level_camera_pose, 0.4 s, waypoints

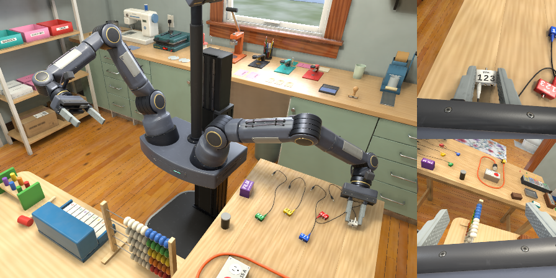R -388 515 863, 78 38 -50, -34 -42 -84, 110. L 527 805 711, -33 57 -75, -92 0 40, 29. Camera 836, 1 56 83, 100 -2 0
R403629466578538450466458416110 L632701428467557425408500540029

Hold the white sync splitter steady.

R420627461581533452457479412094 L632680427465553423407484532000
